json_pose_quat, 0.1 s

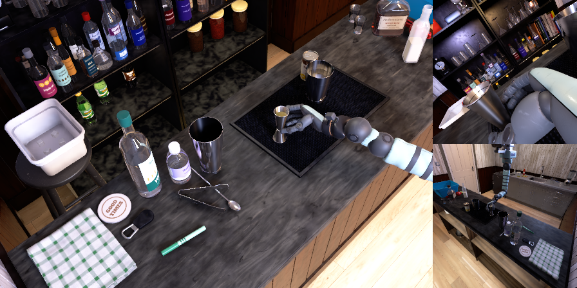R 572 207 83, 55 76 -34, 81 -59 0, 47, tips 15 16 124, 23 78 126, 5 78 125, -13 77 121, -34 77 109. Base. Camera 1 905 1088, 51 -38 -77, -67 -74 -8
{"arm": {"position": [0.572, 0.207, 0.083], "rotation": [0.259, -0.731, -0.371, -0.510], "gripper": 0.047, "thumb": [0.015, 0.016, 0.124], "index": [0.023, 0.078, 0.126], "middle": [0.005, 0.078, 0.125], "ring": [-0.013, 0.077, 0.121], "little": [-0.034, 0.077, 0.109]}, "base": [0.000, 0.000, 0.000]}

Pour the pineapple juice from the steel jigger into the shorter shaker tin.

{"arm": {"position": [0.573, 0.207, 0.083], "gripper": 0.042, "thumb": [0.015, 0.017, 0.124], "index": [0.023, 0.076, 0.126], "middle": [0.005, 0.077, 0.125], "ring": [-0.014, 0.076, 0.121]}}
